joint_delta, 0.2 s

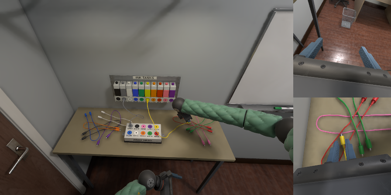R joints 62 37 -89 89 42 -90 126, 818 -265 896, 19 -45 -87, -93 -38 0, 18. L joints -3 18 -47 109 -124 51 -57, 403 -169 812, 0 -86 -50, -100 0 0, 100. Torso joints 904. Base. Camera 146 1 1672, 76 4 -65, 4 -100 0

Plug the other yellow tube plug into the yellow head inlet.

R496495489483488513503500 L500500500499501499499500 T501 B500500500
